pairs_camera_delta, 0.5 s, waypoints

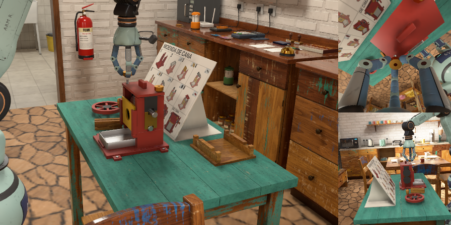R -137 -134 1282, -3 94 34, -77 20 -61, 23, tips 0 -18 147, 18 10 146, -17 10 146. Base. Camera 540, 2 -94 -34

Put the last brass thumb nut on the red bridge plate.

position x=+0 y=+6 z=+4 rotation rx=-1.1 ry=-0.1 rz=+0.2 grip=-15 thumb thumb_x=+0 thumb_y=+10 thumb_z=-5 index index_x=-14 index_y=-8 index_z=-7 middle middle_x=+12 middle_y=-7 middle_z=-6 | base forward=+0 left=+0 turn_left=+0.0
